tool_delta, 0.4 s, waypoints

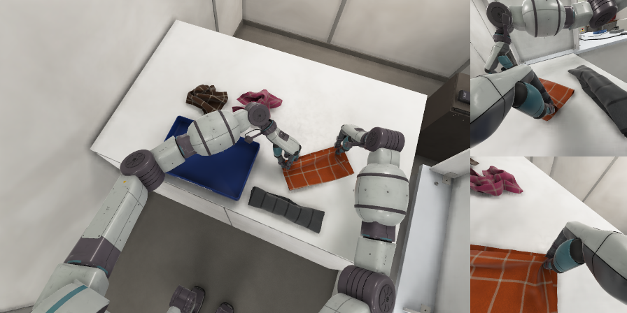R 379 1007 413, -18 97 -19, 2 20 98, 0, tips 20 50 154, 25 67 156, 8 55 79. L 166 1008 348, 11 91 -40, -93 24 29, 0, tips 21 -46 154, 25 -63 154, 9 -56 79. Base. Camera 1847, -4 93 36, 100 4 0

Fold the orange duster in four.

R499503505500500500500t504520493i503480493m500500500 L496503505500500500500t501489497i502509497m500500500 B500500500
